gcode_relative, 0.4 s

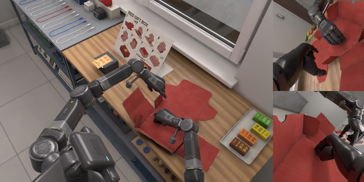R 563 60 14, 10 44 -89, 0 90 44, 0, tips 15 47 120, 23 53 126, 4 49 124, -12 51 122, -28 53 109. L 667 126 106, 30 -8 -95, 0 100 -9, 51, tips 15 -1 125, 15 -92 126, 6 -43 75, -10 -40 67, -22 -39 60. Base. Camera -34 -258 1115, 50 38 -78, 60 -80 -1

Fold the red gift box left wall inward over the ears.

T1 G91 G1 X0.0 Y0.0 Z0.0 A0.0 B0.0 C0.0 S0.4
T1 M100 (thumb) 3.2 18.8 -10.3
T1 M100 (index) -1.4 -10.9 -6.0
T1 M100 (middle) 0.6 -5.1 -3.0
T2 G91 G1 X8.3 Y-1.4 Z-14.6 A0.0 B0.0 C0.0 S43.0
T2 M100 (thumb) 0.0 -3.7 0.0
T2 M100 (index) 0.1 4.6 -0.1
